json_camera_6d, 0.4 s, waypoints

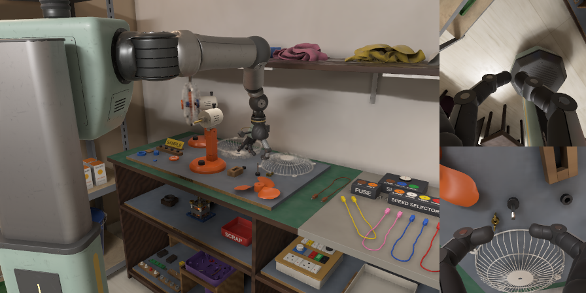R 160 45 1418, 2 95 31, -56 -24 79, 39, tips 0 -31 129, 23 103 129, 0 26 131, -23 101 130. L -701 -5 1354, 2 95 31, 100 -4 6, 3, tips 0 11 145, 23 -103 129, 0 -9 146, -23 -103 129. Base. Camera 1369, -2 -95 -31
{"right": {"position": [0.160, 0.045, 1.418], "rotation": [-0.825, 0.195, -0.531, -0.565, -0.244, 0.788], "gripper": 0.039, "thumb": [0.000, -0.031, 0.129], "index": [0.023, 0.103, 0.129], "middle": [0.000, 0.026, 0.131], "ring": [-0.023, 0.101, 0.130]}, "left": {"position": [-0.701, -0.005, 1.354], "rotation": [-0.068, -0.307, 0.949, 0.998, -0.037, 0.059], "gripper": 0.003, "thumb": [0.000, 0.011, 0.145], "index": [0.023, -0.103, 0.129], "middle": [0.000, -0.009, 0.146], "ring": [-0.023, -0.103, 0.129]}, "base": [0.000, 0.000, 0.000]}

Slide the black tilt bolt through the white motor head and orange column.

{"right": {"position": [0.160, 0.056, 1.422], "rotation": [-0.825, 0.195, -0.531, -0.565, -0.244, 0.788], "gripper": 0.036, "thumb": [0.000, -0.029, 0.129], "index": [0.023, 0.102, 0.129], "middle": [0.000, 0.026, 0.131], "ring": [-0.023, 0.103, 0.129]}, "left": {"position": [-0.701, -0.005, 1.354], "rotation": [-0.068, -0.307, 0.949, 0.998, -0.038, 0.059], "gripper": 0.003, "thumb": [0.000, 0.012, 0.145], "index": [0.023, -0.102, 0.129], "middle": [0.000, -0.009, 0.146], "ring": [-0.023, -0.102, 0.129]}, "base": [0.001, 0.000, 0.000]}
